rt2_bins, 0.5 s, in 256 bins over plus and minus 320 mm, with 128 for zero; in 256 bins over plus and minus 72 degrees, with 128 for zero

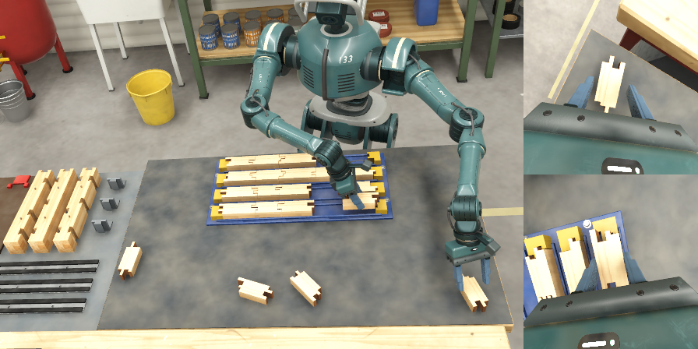R 427 205 56, -15 38 -91, 93 37 0, 43. L 619 570 56, 33 25 -91, 61 -79 0, 59. Base. Camera 1599 593 1332, -63 -38 -68, -42 90 -12

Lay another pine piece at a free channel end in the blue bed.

0 128 128 119 128 128 128 118 128 128 118 128 128 128 210 128 128 128
